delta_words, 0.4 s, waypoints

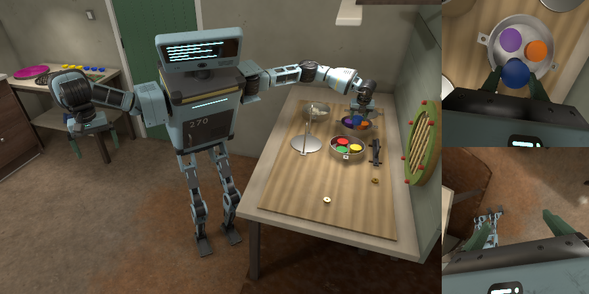R -450 545 788, 0 100 0, -92 0 -39, 110. L 694 855 1392, 6 97 25, 96 1 -27, 55. Base. Camera 973, -4 58 81, 100 7 0

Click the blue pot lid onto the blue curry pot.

R right 0 L right 2 down 26 close 10 B500500500
